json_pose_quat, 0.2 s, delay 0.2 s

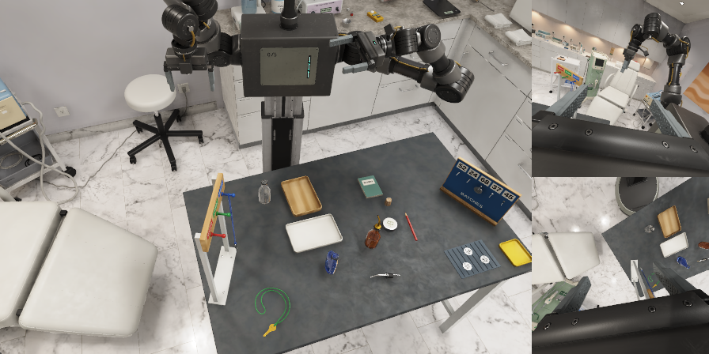R 418 -310 1473, 0 0 -100, 0 100 0, 110. L 354 139 1529, 23 -97 -7, -96 -23 14, 110. Base. Camera 1375 -95 2227, -62 0 -78, 1 100 -1
{"right": {"position": [0.418, -0.310, 1.473], "rotation": [0.002, 0.000, 1.000, -0.001], "gripper": 0.110}, "left": {"position": [0.354, 0.139, 1.529], "rotation": [0.461, 0.602, -0.413, 0.505], "gripper": 0.110}, "base": [0.000, 0.000, 0.000]}

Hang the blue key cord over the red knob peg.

{"right": {"position": [0.424, -0.314, 1.470], "rotation": [0.000, 0.000, 1.000, 0.000]}, "left": {"position": [0.361, 0.135, 1.527], "rotation": [0.462, 0.603, -0.413, 0.502]}, "base": [0.069, -0.006, -0.180]}
